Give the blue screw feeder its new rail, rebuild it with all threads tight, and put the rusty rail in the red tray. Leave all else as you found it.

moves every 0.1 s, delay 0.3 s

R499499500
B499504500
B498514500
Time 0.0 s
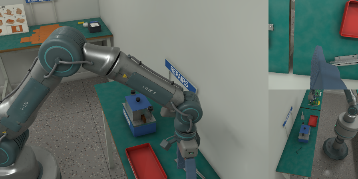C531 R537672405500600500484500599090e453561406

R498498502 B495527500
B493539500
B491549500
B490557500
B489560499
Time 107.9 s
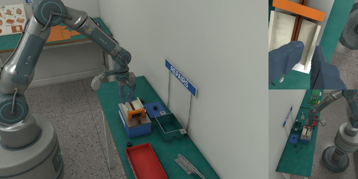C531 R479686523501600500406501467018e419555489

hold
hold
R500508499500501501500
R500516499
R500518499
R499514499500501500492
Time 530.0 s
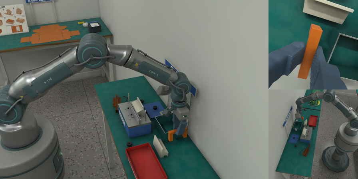C531 R543691481501600500469500595014e456586470

R480450512
R468463520
R458478527501500501500
R453490531
R452496531
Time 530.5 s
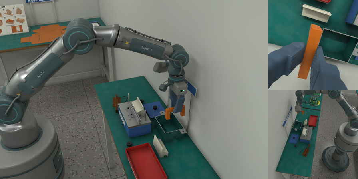C531 R533663488501600500469500595014e444571472

R452499531501499501500
R451501531
R452506530501500501500
R455513528502500501500
R467529521
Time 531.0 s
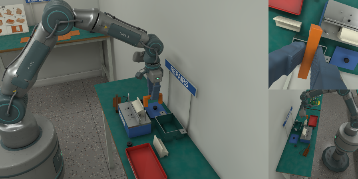C531 R509662504500600502468499595014e426557478

R480543513
R491551506
R497547501
R498528498
hold
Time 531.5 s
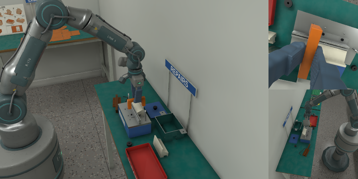C531 R495680514499600503468497595014e425558483

hold
R500498499
hold
R501500499
R501500498
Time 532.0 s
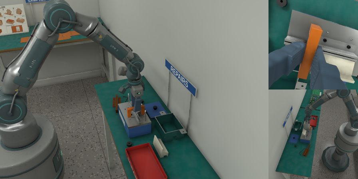C531 R494688514499600503468497595014e428560484

R500501499
R499502499
R499503499499500500500
R499503499
R499503500
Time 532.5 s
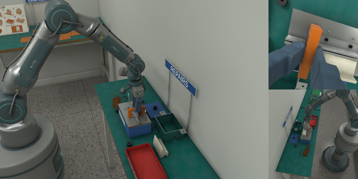C531 R495689514499600503468497595014e429561485

R499503499
R499503499
R499503499
R499503499
R499503499
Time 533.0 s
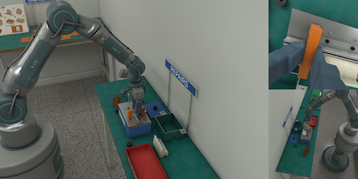C531 R495692514499600502468497595014e430562485

R499503499
R499503499
R499499499
hold
hold
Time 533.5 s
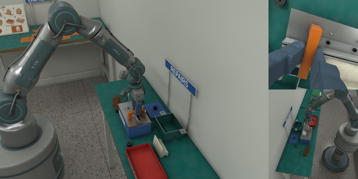C531 R495693514499600502468497595014e431563486

hold
hold
hold
R500499499500500500511
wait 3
R499498500
hold
hold
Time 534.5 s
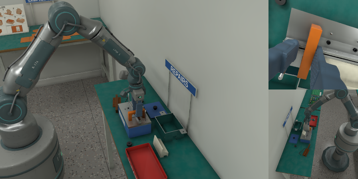C531 R495693513499600502468497595026e431563486

R499499499
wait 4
R499499498
hold
hold
hold
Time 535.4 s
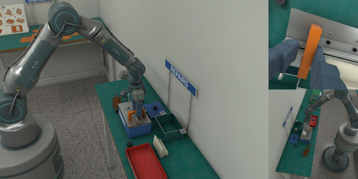C531 R495693513499600502468497595026e431563486

R499498500
R499495501
R499485501
R499474499500499500500
R501459496501496500500
R504451491500491500500
